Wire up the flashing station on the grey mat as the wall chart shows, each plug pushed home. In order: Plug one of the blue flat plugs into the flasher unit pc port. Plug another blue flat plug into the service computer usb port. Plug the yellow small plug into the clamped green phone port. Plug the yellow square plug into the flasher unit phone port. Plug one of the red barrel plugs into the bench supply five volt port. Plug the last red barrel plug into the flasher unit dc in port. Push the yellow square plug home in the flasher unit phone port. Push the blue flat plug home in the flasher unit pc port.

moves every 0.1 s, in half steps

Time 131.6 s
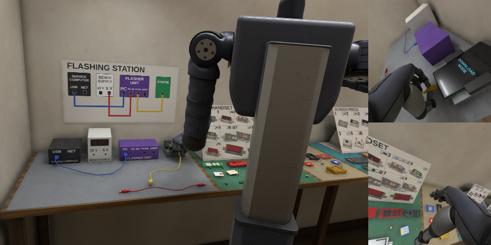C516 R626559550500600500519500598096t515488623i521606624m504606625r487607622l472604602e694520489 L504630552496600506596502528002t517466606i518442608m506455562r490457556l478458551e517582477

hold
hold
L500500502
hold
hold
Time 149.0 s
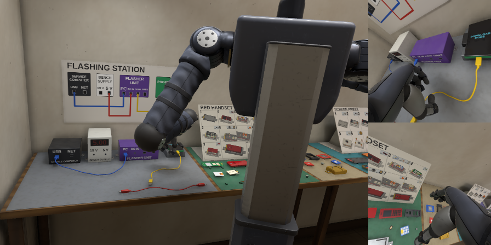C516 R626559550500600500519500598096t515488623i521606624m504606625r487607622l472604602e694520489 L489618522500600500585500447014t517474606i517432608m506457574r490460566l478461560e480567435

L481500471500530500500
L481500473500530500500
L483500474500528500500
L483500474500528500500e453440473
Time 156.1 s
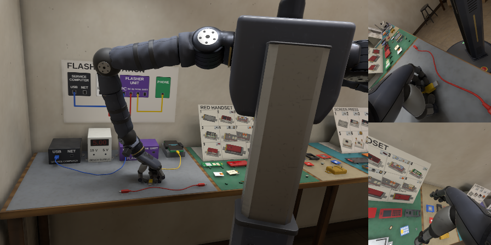C516 R626559550500600500519500598096t515488623i521606624m504606625r487607622l472604602e694520489 L478639492500600500400500499014t517474606i517433607m506457574r490460566l478461560e438518470

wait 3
Lt500495500i500504501
hold
Li500505500
Lt500498500i500505500
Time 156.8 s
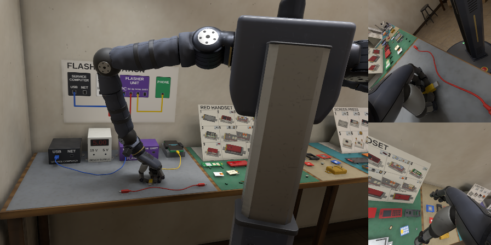C516 R626559550500600500519500598096t515488623i521606624m504606625r487607622l472604602e694520489 L478639492500600500400500499007t517469606i518437608m506457574r490460566l478461560e438518470

Lt500498500i500505500
Lt500498500i500505500
Lt500497500i500505500
Lt500501500i500501500
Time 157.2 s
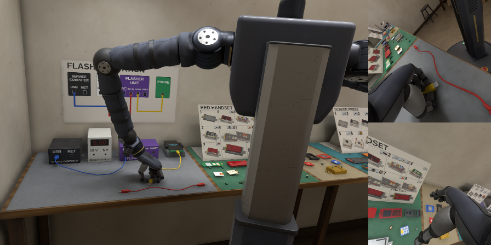C516 R626559550500600500519500598096t515488623i521606624m504606625r487607622l472604602e694520489 L478639492500600500400500499004t517468607i518440608m506457574r490460566l478461560e438518470

Lt501499498i501502498m500500498r500500498l500499498
Lt501498498i501503498m500500497r500500497l501500497
Lt501496498m500500497r500500497l501499497
Lt500497499m500500497r500500497l501499497
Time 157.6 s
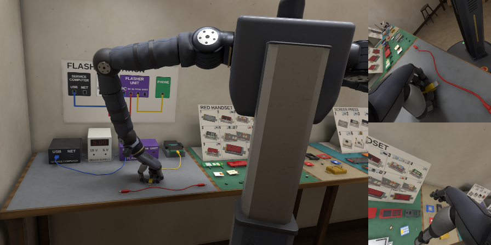C516 R626559550500600500519500598096t515488623i521606624m504606625r487607622l472604602e694520489 L478639492500600500400500499003t518467606i519441607m506457571r490460563l479460556e438518470

Li500504499m500500497r500500497
Lm500500497r500500497l500500498
Lm500500497r500500497l500500498
hold
Lm500500497r500499498l500499498
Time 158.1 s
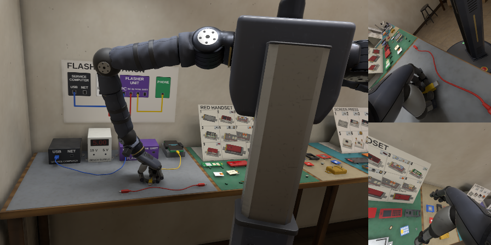C516 R626559550500600500519500598096t515488623i521606624m504606625r487607622l472604602e694520489 L477639492500600500400500499003t518467606i518441607m507457567r490460559l479460553e438518470

hold
hold
Lt500493497i501508497m500499500r500499500l500500501
Lt501488493i503513493
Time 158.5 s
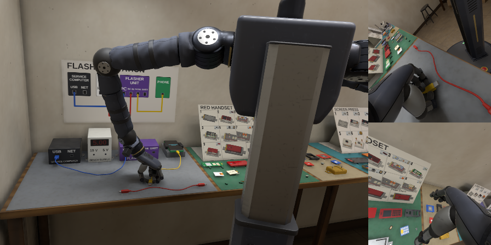C516 R626559550500600500519500598096t515488623i521606624m504606625r487607622l472604602e694520489 L478639492500600500400500499003t518467606i518441607m507456565r490459558l478459553e438518470

Lt501484491i503516491m500499499r500499499l501500500
hold
L500496498t501483491i499517490m500499498r500499498l500499498
L500492502t503483491i501517490
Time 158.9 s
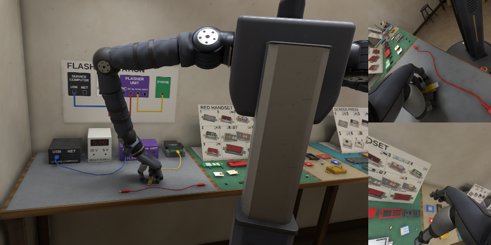C516 R626559549500600500519500598096t515488623i521606624m504606625r487607622l472604602e694520489 L477639492500600500400500500003t516466606i520441608m507455563r490458557l478458551e438518470

L500490502i502517489
L500488500
L502488498
L502488500
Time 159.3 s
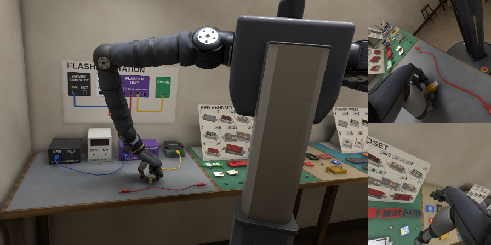C516 R626559550500600500519500598096t515488623i521606624m504606625r487607622l472604602e694520489 L478636492500600500400500499004t518467607i518441608m507455563r490457556l478458551e438515472

L500490500
L500492500500502500500
L500492502500504500500
L498492504500508500500
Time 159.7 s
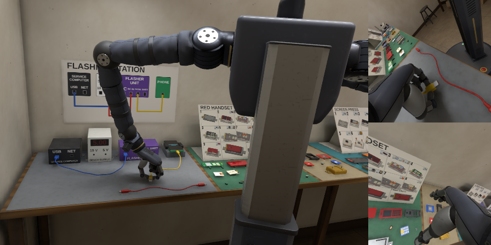C516 R626559550500600500519500598096t515488623i521606624m504606625r487607622l472604602e694520489 L477634492500600500400500502004t518467607i518441608m507455563r490457556l478458551e438513473

L498492504500512500500
L500492504500514500500
L500492506500518500500
L498494508500522500500
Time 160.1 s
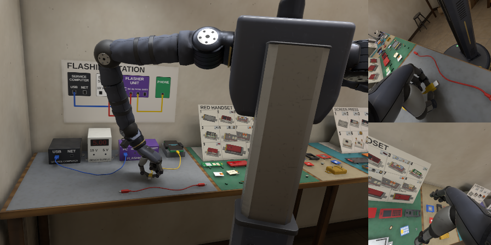C516 R626559550500600500519500598096t515488623i521606624m504606625r487607622l472604602e694520489 L477633494500600500401500514004t518467607i518441608m507455563r490457556l478458551e438512475

L498494510498524500500
L498494510498528500500
L498494510500530500500
L498494512500532500500
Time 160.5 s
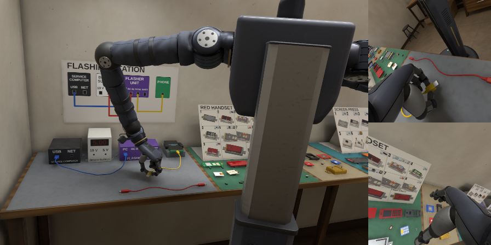C516 R626559550500600500519500598096t515488623i521606624m504606625r487607622l472604602e694520489 L477631496500600500407500536004t518467607i518441608m507455563r490457556l478458551e438513476

L498494512500536502500
L498494514500536502500
L498496514500536500500
L498496514498536500500
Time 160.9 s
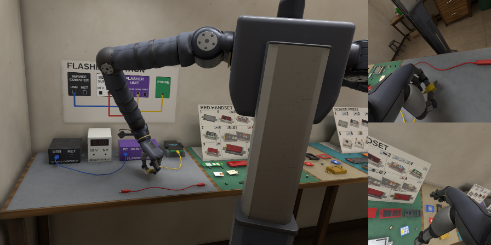C516 R626559550500600500519500598096t515488623i521606624m504606625r487607622l472604602e694520489 L476630498500600500418500557004t518467607i518441608m507455563r490457556l478458551e439517476

L496496512498536500500
L498498512500536500500
L498498512500534502500
L500500510500532502500
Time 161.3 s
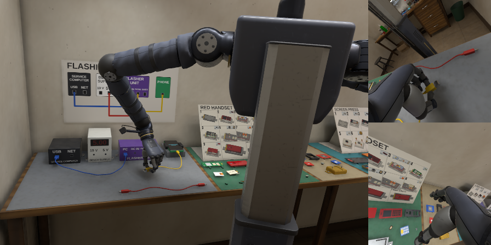C516 R626559550500600500519500598096t515488623i521606624m504606625r487607622l472604602e694520489 L475630501499600500439499579004t518467607i518441608m507455563r490457556l478458551e440523477

L500500510500530500500
L498500510500530500500
L498498512500530500500
L500498510500530500500
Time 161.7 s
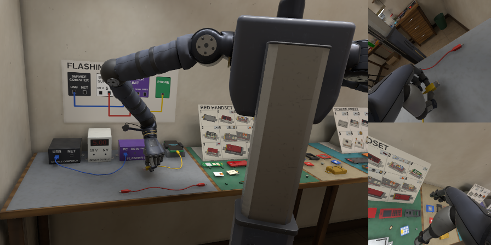C516 R626559550500600500519500598096t515488623i521606624m504606625r487607622l472604602e694520489 L475630504500600500459500591004t518467607i518441608m507455563r490457556l478458551e442527478

L500500510500532502500
L498500510500532502500
L498500510498530500500
L498500510498530500500
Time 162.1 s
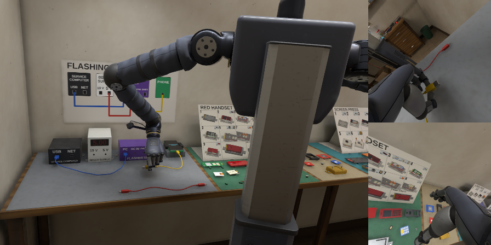C516 R626559550500600500519500598096t515488623i521606624m504606625r487607622l472604602e694520489 L474630506499600500482500598004t518467607i518441608m507455563r490457556l478458551e444531480

L500500510500530502500
L500500510500530502500
L498500510500530502500
L498500508500530502500
